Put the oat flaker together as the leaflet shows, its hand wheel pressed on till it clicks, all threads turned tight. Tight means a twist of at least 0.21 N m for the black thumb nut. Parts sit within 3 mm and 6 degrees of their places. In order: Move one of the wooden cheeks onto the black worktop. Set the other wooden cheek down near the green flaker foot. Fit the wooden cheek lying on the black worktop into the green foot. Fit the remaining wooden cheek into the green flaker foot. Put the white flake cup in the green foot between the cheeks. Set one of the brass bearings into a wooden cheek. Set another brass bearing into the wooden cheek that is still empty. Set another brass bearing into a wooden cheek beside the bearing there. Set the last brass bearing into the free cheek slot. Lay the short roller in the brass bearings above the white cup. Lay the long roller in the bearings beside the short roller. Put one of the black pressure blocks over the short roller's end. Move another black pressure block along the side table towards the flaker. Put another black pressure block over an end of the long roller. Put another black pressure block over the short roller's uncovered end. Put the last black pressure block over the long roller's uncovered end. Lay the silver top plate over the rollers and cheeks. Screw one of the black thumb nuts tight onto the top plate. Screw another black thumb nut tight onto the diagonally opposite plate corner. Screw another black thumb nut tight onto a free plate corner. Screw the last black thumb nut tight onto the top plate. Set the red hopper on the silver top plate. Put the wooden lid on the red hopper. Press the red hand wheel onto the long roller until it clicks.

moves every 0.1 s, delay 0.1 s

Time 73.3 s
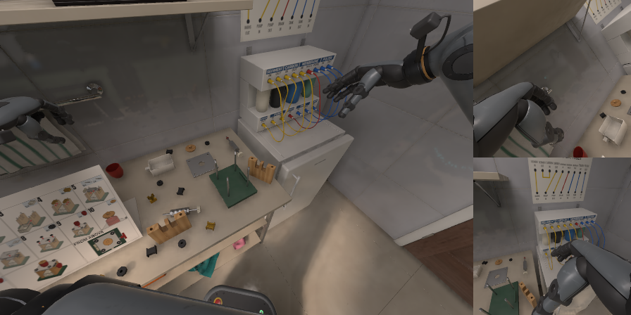C547 R558553350443582499505505600096t517487622i529606623m506607625r482607621e619569267 L388566334495591542510542410038t517480624i526426625m506426625r487460567e384556205

R399487498501483497500e458491556
R398488488502482494500
R400490478503483492500
R406493470503484490500
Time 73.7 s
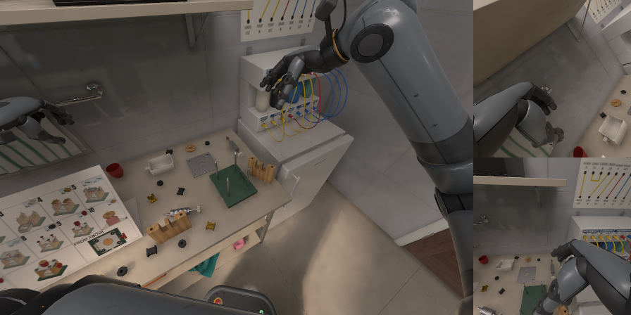C547 R515549347450586486480504598096t517487622i529606623m506607625r482607621e600562289 L388566334495591542510542410038t517480624i526426625m506426625r487460567e384556204

R412497464505485488500
R421502460506486487500
R431506459507488487500
R441509459507490487500e455474512
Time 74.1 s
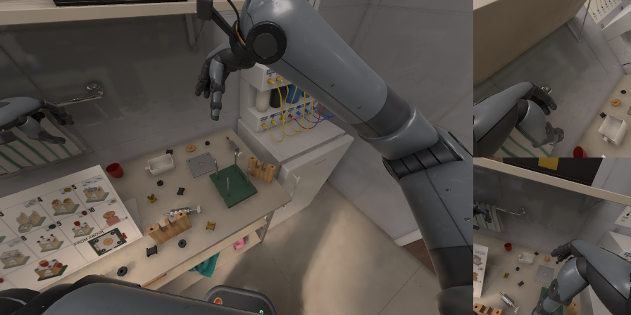C547 R479549331471594484459503591096t517487622i529606623m506607625r482607621e577550300 L388566334495591542510542410038t517480624i526426625m506426625r487460567e384556205

R450512461507491488500e459474507
R459514465508492489500e464477503
R468515469507493490500e467480500
R475513474506494491500
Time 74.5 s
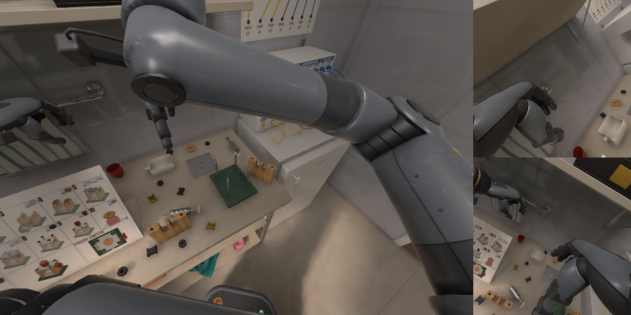C547 R459554315491599492448502586096t517487622i529606623m506607625r482607621e561540302 L388566334495591542510542410038t517480624i526426625m506426625r487460567e384556205

R481511480506496493500
R487509485505497495500
R493506490502498497500
R497503496501499499500
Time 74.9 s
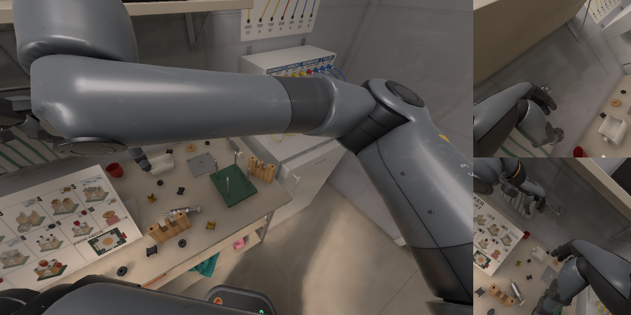C547 R452559307501600500444501583096t517487622i529606623m506607625r482607621e553536301 L388566334495591542510542410038t517480624i526426625m506426625r487460567e384556205

hold
hold
hold
hold
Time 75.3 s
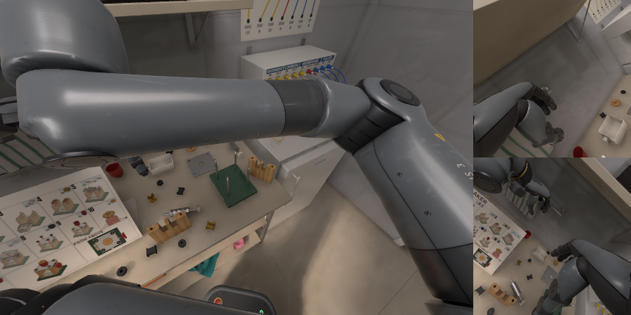C547 R452559307502600501443501582096t517487622i529606623m506607625r482607621e552536301 L388566334495591542510542410038t517480624i526426625m506426625r487460567e384556205

R500505499t500507502i499495501m500494500r500495500
R500512499t500513502i499489501m500489500r501489500
R501520500t500514501i499489501m500488500r501488500
R501525500i499488500m500488500r501489500e505509502
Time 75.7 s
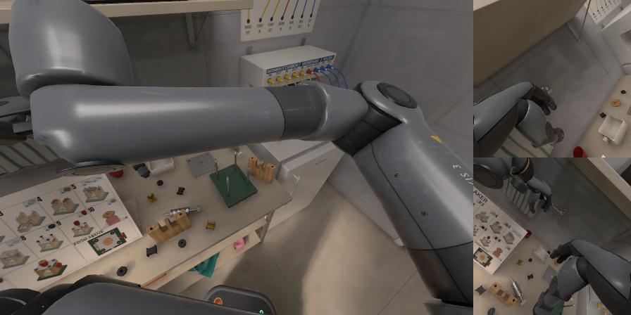C547 R452564307502600501443501582083t517497624i528596625m506597625r483597621e553539302 L388566334495591542510542410038t517480624i526426625m506426625r487460567e384556205

R501527500i499488500m500488500r501488500e503507501
R500527500i499490500m500489500r501489500e503509501
R500528500t499503498i500496500m500495500r500495500e502513501
R500527500t499501500m500499500r500497500
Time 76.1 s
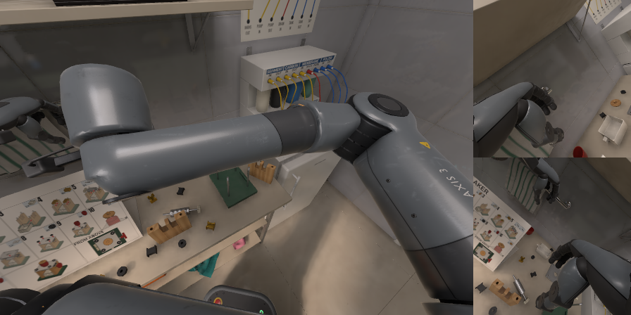C547 R452576307502600501443501582064t517504624i527584625m506584625r484584621e555543302 L388566334495591542510542410038t517480624i526426625m506426625r487460567e384556205

R500527500t500511500i499493499m500496499
R500528499t500502500i500499500m500499500
R501528499t500504500
R501527500
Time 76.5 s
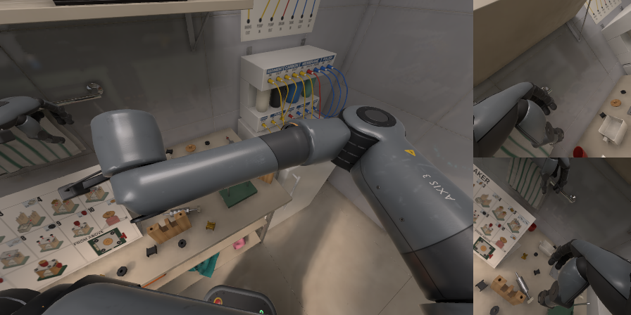C547 R452588307502600500443501582057t517509624i527582625m506583624r484583621e555549303 L388566334495591542510542410038t517480624i526426625m506426625r487460567e384556205

R500527500
R500527500
R500528500
R501527500
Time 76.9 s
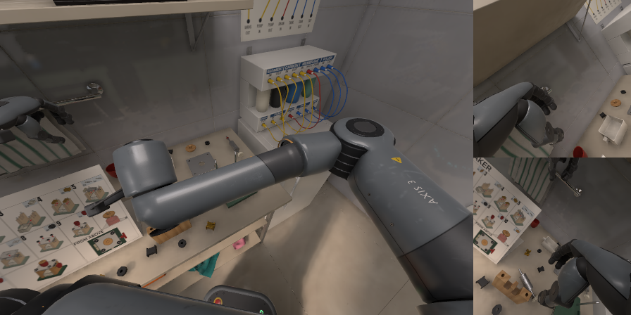C547 R452600307502600500443501582056t517510624i527583625m506583625r484583621e556554303 L388566334495591542510542410038t517480624i526426625m506426625r487460567e384556205

R501527500e499509499
R500527500e499508499
R500528500
R500528500
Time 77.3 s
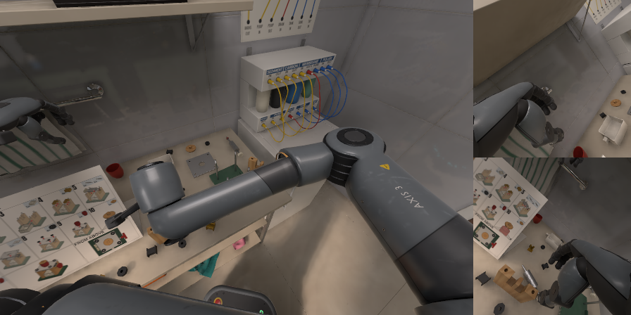C547 R452612307502600500443501582056t517510624i527583625m506583625r484583621e556559302 L388567334495591542510542410038t517480624i526426625m506426625r487460567e384556205

R500527500
R501526499
R501521500
R500515500
